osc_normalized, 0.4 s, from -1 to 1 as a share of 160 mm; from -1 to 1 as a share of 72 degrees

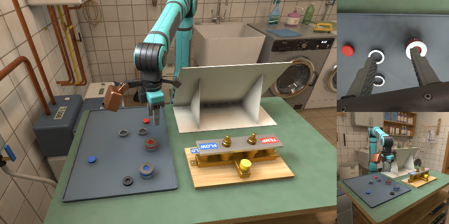R 592 -204 939, 0 0 -100, 97 25 0, 52. Base. Camera 1201 -222 1392, -81 10 -58, 12 99 0

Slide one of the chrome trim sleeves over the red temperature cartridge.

[-0.179, -0.208, -0.299, -0.001, -0.001, -0.046, 0.05, 0.000, 0.000, 0.000]
